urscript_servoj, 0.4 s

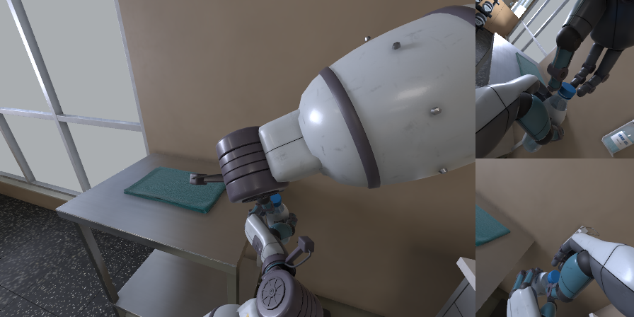R joints 150 14 -115 125 59 -84 112, 624 87 263, 33 -14 -94, 94 2 33, 45, tips 21 26 153, 30 91 154, 6 91 154. L joints 39 13 -39 131 -50 -86 131, 669 70 177, 95 -26 -18, -26 -96 0, 43, tips 21 -24 153, 30 -85 154, 6 -91 155. Torso joints 472. Camera 207 30 564, 85 30 -44, 33 -94 0
servoj([2.6178, 0.2522, -2.0025, 2.1821, 1.0260, -1.4603, 1.9579]) # right
rq_move(160) # right
set_thumb([0.021, 0.026, 0.153]) # right
set_index([0.030, 0.091, 0.154]) # right
set_middle([0.006, 0.091, 0.154]) # right
servoj([0.6731, 0.2196, -0.6857, 2.2848, -0.8645, -1.4988, 2.2827]) # left
rq_move(163) # left
set_thumb([0.021, -0.024, 0.153]) # left
set_index([0.030, -0.085, 0.154]) # left
set_middle([0.006, -0.091, 0.155]) # left
set_torso([0.472])

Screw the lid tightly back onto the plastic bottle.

servoj([2.6142, 0.2517, -2.0046, 2.1820, 1.0207, -1.4603, 1.9601]) # right
set_thumb([0.021, 0.027, 0.153]) # right
set_index([0.030, 0.090, 0.154]) # right
set_middle([0.006, 0.090, 0.154]) # right
rq_move(195) # left
set_thumb([0.020, -0.042, 0.150]) # left
set_index([0.030, -0.077, 0.152]) # left
set_middle([0.006, -0.081, 0.152]) # left
